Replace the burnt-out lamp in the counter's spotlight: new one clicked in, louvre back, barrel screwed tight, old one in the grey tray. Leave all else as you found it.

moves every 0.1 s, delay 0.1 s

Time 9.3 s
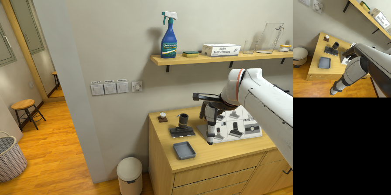C528 R569597366500600500520500598137t521485675i530648677m506649678r482650673l460647646e544537232

hold
B504498500
R500500499 B513494500
B526488500
B538482501
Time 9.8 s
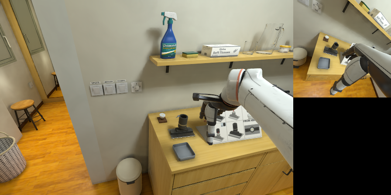C528 R569597366500600500520500598137t521485675i530648677m506649678r482650673l460647646e544537233

R503501503 B547478501
B553475501
B554474500
B553474500
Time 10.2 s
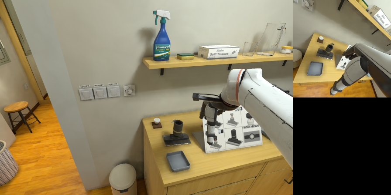C528 R569597366500600500520500598137t521485675i530648677m506649678r482650673l460647646e544537232

B548477501
B539481501
B529487500
B517492500
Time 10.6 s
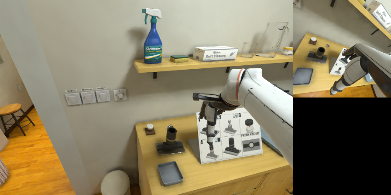C528 R569597366499600500520501598137t521485675i530648677m506649678r482650673l460647646e543537232

hold
hold
hold
hold
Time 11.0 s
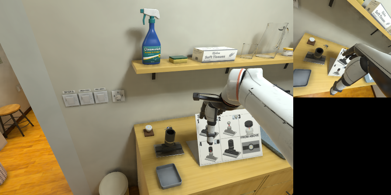C528 R569597366500600500520500598137t521485675i530648677m506649678r482650673l460647646e544537233

hold
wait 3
Ri501500500r500491501l500499501
Ri502500500m502500500r500454496l502475509
Ri503500500m503500500r502414462l507431500
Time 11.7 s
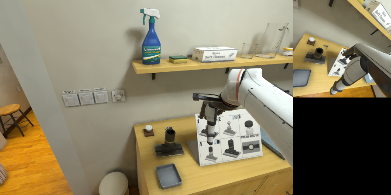C528 R569597366500600500520500598137t521485675i530648677m506649678r482644673l460646647e544537232

Rr503423433l510412463
Rr503459430l507440435
Ri501500500l502479442
Rl500500472
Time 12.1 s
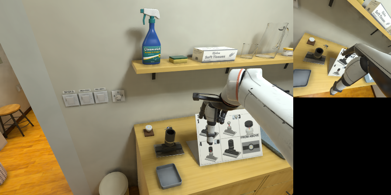C528 R569597366500600500520500598137t521484675i533648677m509649678r485557602l469554601e544537232

Rr500500497l501500496
R499501501500501500500t500505501i500492501m500495500r500500498l501500497
R498502503500503500500t500510501i500487501m500489500r500500498
R495505507500507500500t500512501i500486500m500488500
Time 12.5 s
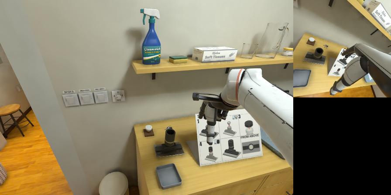C528 R568597367500600500521500598136t521487676i533643678m509646678r486557595l470555587e544537233

R491508511500512500500t500513500i500489500m500488500
R487511514500516500500t500512500i500488500m500488500
R486512517500518500500t500513500i500487500m500488500
R486512518500518499500t500513500i500488500m500488500
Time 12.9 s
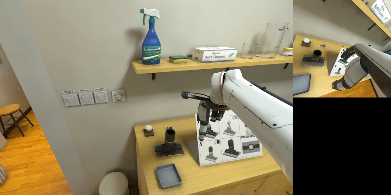C528 R564601372499600499540501591104t522504676i533626678m508630678r486557594l470555585e547536238

R485512518501518499500t500512500i500490500m500488500
R485512517501518500500t500510500i500495500m500489500
R485513517500518500500t500503500i500496500m500495500
R486513518500518500500t500503500m501496500
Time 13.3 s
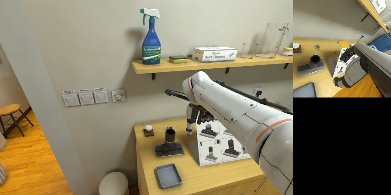C528 R558607380500600500564500577076t522518677i533615678m508615678r486557594l470555585e547535250

R486513518500518500500t500504500i500497500r500500499l500500499
R486512517500518500500t499500500i500499500r499500500l501500500
R485513517500518500500t500504500i500498500m500497500r500500499
R485513517500518500500t500499500i500501500m499500500r500500501
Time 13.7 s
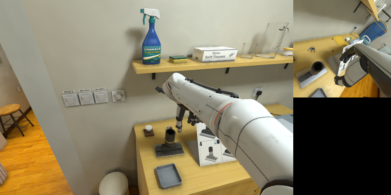C528 R550613388500600500585500553072t521520677i533612678m509613678r486557593l470555585e544537266

R486513517500518500500
R486513517500518500500t500499500
R486513517500517500500m500501500
R486513517500518501500
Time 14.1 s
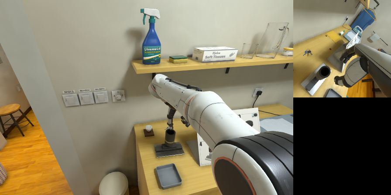C528 R545618395500600500595500530072t521520677i533613678m508613678r486557594l470555585e539543282

R487512517499518501500
R488512515499516500500
R490512511500512500500
R495512506500507501500
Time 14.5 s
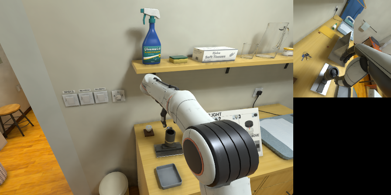C528 R539624402500600500600500505072t521520677i533613678m509613678r486557594l470555585e534552297

R499511501500503501500
R500509500
hold
hold
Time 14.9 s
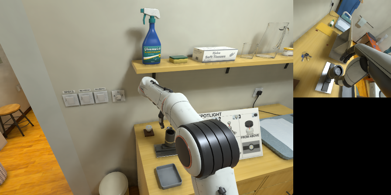C528 R538629404500600500600500500072t521520677i533613678m509613678r486557594l470555585e533553300

hold
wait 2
R501499498
R502500498t500502500i500498500m500498500
R503505495t500503500r500500499l500500499
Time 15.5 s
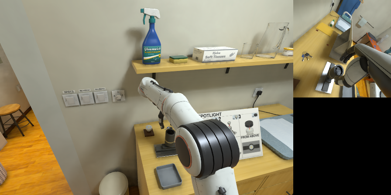C528 R538629404500600500600500500071t521521677i533612678m509612678r486557594l470555585e533553299

R503511493t501511499i500495500m500495499r500501497l500501497
R503520493t500501500i500499500m500499500r500500499l500500499
R502527496t500508499i500495499m500495499r500500498l500500498
R501525498t499499501i500498500m500499501r500500502l500500502
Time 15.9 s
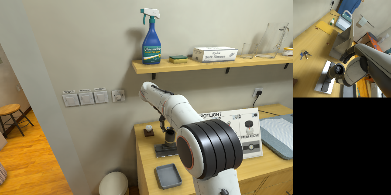C528 R539637402500600500600500500063t522525676i533609678m509610678r486557592l470556583e533553299

R501516498t500498500i500493500m500494500
R501507498i500491500m500490500
Rt500509499i500498500m500497499r500500499l501500499
Rt501521497i499495499m500494498r500500496l501500496
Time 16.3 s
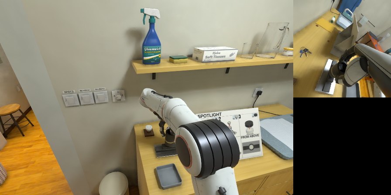C528 R539642401500600500600500500055t522525676i533601678m508601678r486557594l470556585e533553300

Rt502528495i499492498m500492497
Rm500490497r500500496l501501496
Rt501525495i499489498m500488497r500500496l501501496
R503498499500499500500r500500496
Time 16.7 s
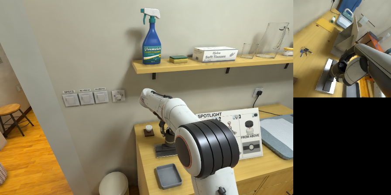C528 R538642401500600500600500500051t522530676i533601678m509602677r486557588l470557579e533553300

R502498499500490500500r500501496l500501497
R501498499501480500500r500501496l500501497
R501498500501475500500
R501498500501474499500r499501496l500501497
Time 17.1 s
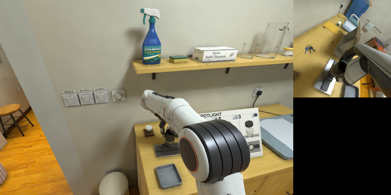C528 R538642402499600499596501529051t523529677i533601678m508601677r486558583l470558575e535549293

R501498500501474499500
R501498500501474500500
R501498500501475500500r500502498l500501498
R501498499501476500500
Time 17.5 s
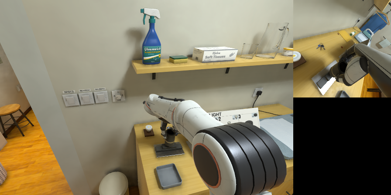C528 R538642402500600499581500559051t521530677i533601678m508602677r486559580l469559573e539543284

R502498499501484500500
hold
R501498500501499500500
hold
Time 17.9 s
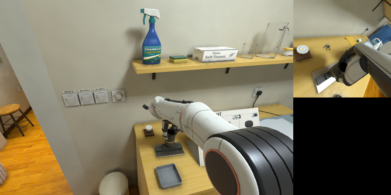C528 R538642402500600500572500570051t521530677i533601678m509601677r486560579l469560572e540542281

R501498500501498500500
R501498499500486500500
R501498499500472500500
R501498498500468501500
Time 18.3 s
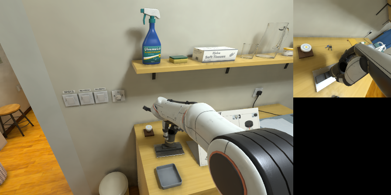C528 R538642402500600499555501583051t521530677i533601678m509602677r486560579l469560572e542540277

R501499497501470501500
R500499498501472501500
R501499498501477501500
R501499498500480501500
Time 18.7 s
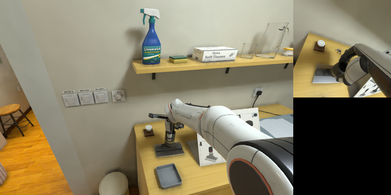C528 R538642401500600499517500599051t521530676i533601678m509602677r486560579l469560572e545539273

R501499498500482501500
R501499498501485501500
hold
R501499499500498501500
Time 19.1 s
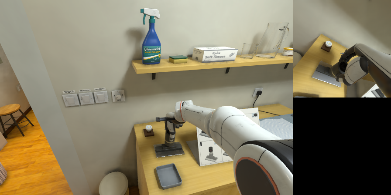C528 R538642401500600500496500600051t521530677i533602678m509602677r486560579l469560572e547539272

hold
hold
R500499498500492500500t502523495i499490498m500489497r499501500
R500499498500484500500t502520496i499491498m500490497
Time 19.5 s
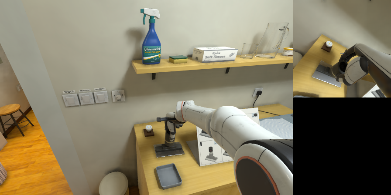C528 R538642401500600500492500600051t521530676i534602678m509602678r486560579l469560572e547539273

R501499498500481500500t501518496i499492498m500491497
R501499498500481501500t501517497m500492498
R500499498500481501500t501516497i499492499
R500499498499479501500t501515497i499493499m500492498
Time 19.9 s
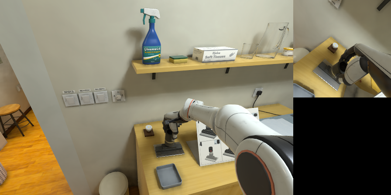C528 R538642401501600500464500593051t522530676i534602678m509603678r485561579l469560572e549540276

R500499498499475501500
R500499498500472501500
R500499498500470501500t501514498
R501499498499465501500
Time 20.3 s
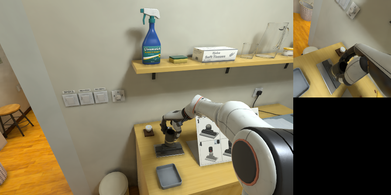C528 R538642401501600501430500571051t521530676i533602678m508603678r485561580l469560572e552543284

R501500498499460501500
R501500498499457500500m500493498
R501500498498456500500
R501500498498459500500
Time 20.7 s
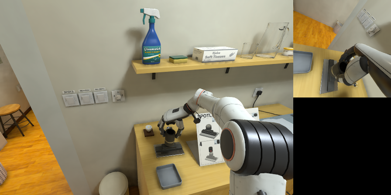C528 R538642401501600502401500515051t521530677i533602678m508603678r485561580l469560572e556553300

R501500499498475501500
R500500498498492500500
R500500498
hold
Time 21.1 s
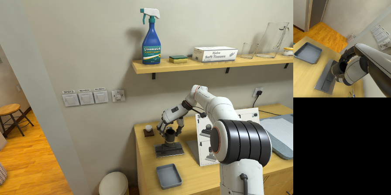C528 R538642401500600501400500492051t521530677i533602678m508603678r485561580l469560572e556558307

R500499499500500500500
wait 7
Ri499494499
Rt501507499i500497499m500497499
R501500498499501500500t500499500i500501500m500501500
R501500498499502500500
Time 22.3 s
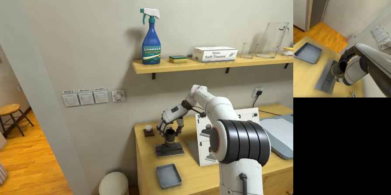C528 R538642401500600500400500493053t521529677i534602678m508603678r485561580l469560572e556559308

R501500498500505500500t500498500i500502500m500502500
R500499498500519500500i500502500m500502500
R500499498500535500500t501497500i500504500m500503500
R500498498501544500500t501494500i500506500m500505500r500497504l500499502
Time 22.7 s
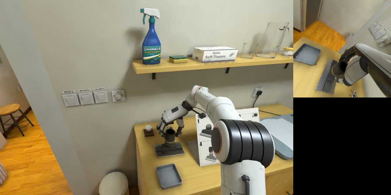C528 R538642401500600498402501521058t521526677i534605678m508606678r485561580l469560572e556553300

R500498499502545500500r500497509l501497508
R501497499502542500500t500497500m501503500r500500507l501498505
R501498499502537500500r500499504l501498508
R500498499502533499500t500501500r500500503l501499506
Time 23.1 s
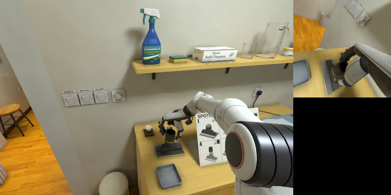C528 R538642401499600498433501574067t521522677i534610678m509610678r486559587l469557579e552543284

R500498499502529499500
R500498499502524499500r500500503
R500498499502521499500r500500503
R500499499501520499500r500500503
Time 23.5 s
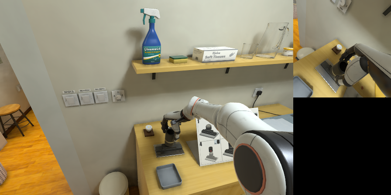C528 R538642401499600499463501593067t521523677i534610678m509610678r486558591l470556584e549540276

R500498499501520499500r500500502l500500501
R500498500501519499500r500499502
R500498499501519499500
R500499499500519499500
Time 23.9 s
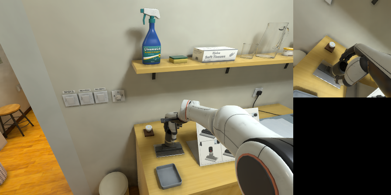C528 R538642401499600500495500600067t521523677i534610678m509610678r486557594l469556585e547539272

R500499500500519499500
R500499500500518498500
R500499499500520499500
R500498500500523499500
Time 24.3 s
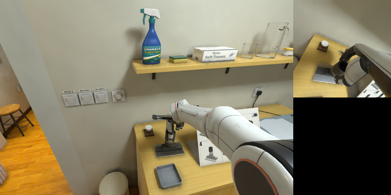C528 R537642401499600499520501598067t521523677i534610678m509610678r486557594l469556585e545539272

R501498500500526499500
R501499500500527498500
R501499500500533498500
R501499501500541499500
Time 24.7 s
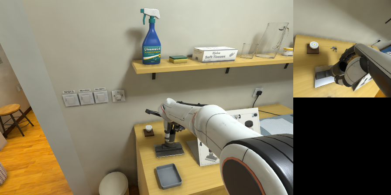C528 R538642401499600500557501582067t521523677i534610678m509610678r486557594l469556585e542540277

R501499501500546499500
R501500500499547499500
R501500500499546499500
R501501500499545499500
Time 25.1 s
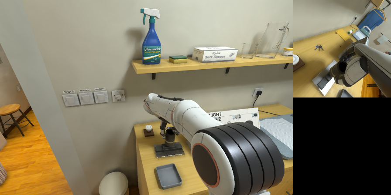C528 R538641402499600501596501528067t521523677i534610678m509610678r486557594l469556585e535549293

R500501499498536500500t500506500i500496500m500495500
R500501499498517500500t500511500i500490500m500490500
R502499499499495500500t500512500i500489500m500488500
R501499498499473500500t500502499i499500500m499500500r500500499l501500499
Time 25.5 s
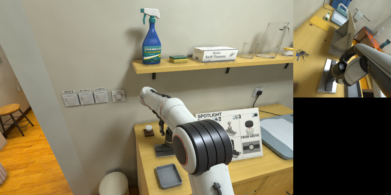C528 R538642402500600500600500493053t521529677i534602678m509603678r486557594l469556585e533555301

R500499498500460500500t500507498i500501500m500500499r500501497l501500497
R500499498500455500500t501513497i499499499m500498498r500500496l501501496
R501498498501454500500t500514497i500495499m500495498r500500496
R501498498501452500500t500515498i499493499m500493499r500500496l501501496
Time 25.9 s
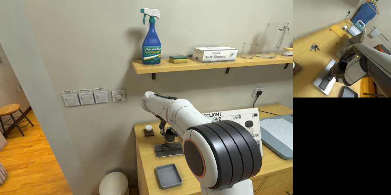C528 R538642402500600499589501546053t522530676i533604678m509604677r486557591l470557582e538544286

R501497497501454501500m500493499r500500496
R502497498502462501500t499514498r500501496l501501497
R502498498502470501500r500501496l500501497
R502498498501473501500r500501496l500501497
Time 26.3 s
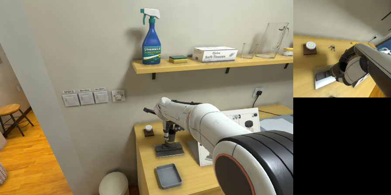C528 R537642401500600499545501589052t522530677i533603678m509604678r486557586l470558578e544539274

R502499498501475501500
R502499498501478501500r500501496l500501497
R502498499501480501500
R502499499500481501500
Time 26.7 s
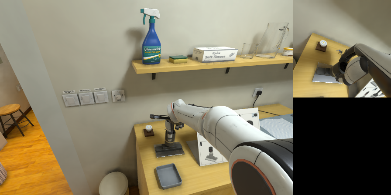C528 R537642401501600499511501599052t522531677i533603678m509604678r486558582l469559574e546539272

R502499499500481501500r499502499l500500499
R502499499500481501500
R502499499500480501500
R502499499500480501500r500502499
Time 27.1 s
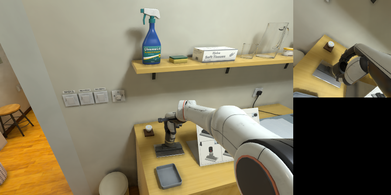C528 R538642401501600499478501598052t522531677i533603678m509604678r486560580l469559573e548539274

R502499499500480501500
R502499499500479501500
R501499499500477501500
R501499500500473501500
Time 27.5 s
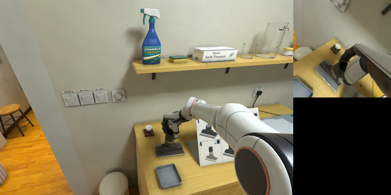C528 R538642401501600500453501588052t522531677i533603678m509604678r486561579l469559572e550541279

R502499500500469501500
R502499500499465501500
R502499500499459501500
R502499500499456501500
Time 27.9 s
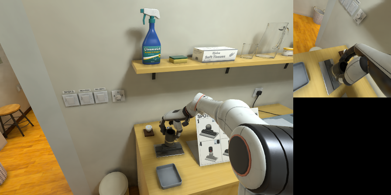C528 R538642401501600501412501548052t522530677i533603678m509604678r486561579l469559572e554547291

R502499500499455501500
R501499500498459501500t498514497
R501500500498474501500
hold
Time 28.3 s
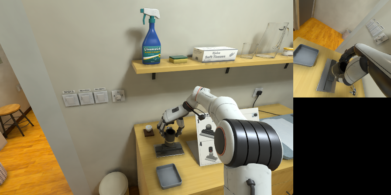C528 R538641401500600501400500494052t522531676i533603678m509604678r486561579l469559572e556558307

R500499500499499500500
R500499500
Rt499510498i500496499m500495498
Rt500503500i500499500m500498500
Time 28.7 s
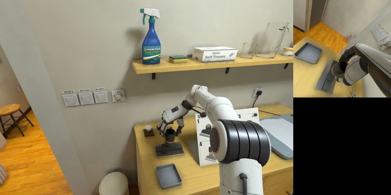C528 R538642401500600500400500493053t521530676i534603678m509604678r486561579l469559572e556559308

Rt500499500i500501500m500501500
R500499499500501500500t500499500i500501500m500501500
R500499499500504500500t500499500i500502500m500502500
R500499499500519500500t500498500i500503500m500503500
R500499499500536500500t500494500i500506500m500505500r500499502l500499502
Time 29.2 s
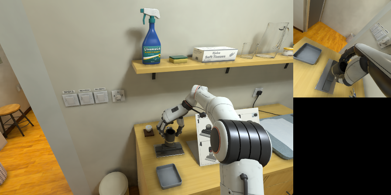C528 R538642401500600499400500506057t521528677i534605678m509606678r486561579l469559572e556556304

R500498498501544500500r500500505l500500504
R500498498502545500500t500496500i500503500r500497508l501497507
R500498498502542500500t500499500r500499504l501499504
R500498498502537500500r500496506l502496505
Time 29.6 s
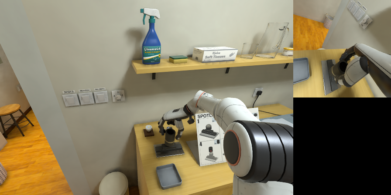C528 R538642401500600498424501565067t521522677i534610678m509610678r486559586l469557579e553545288

R500498498502533499500r500498507l501499505
R500498498502529499500l501498504
R500498499502524499500l500500502
R500498499502521499500l500500502
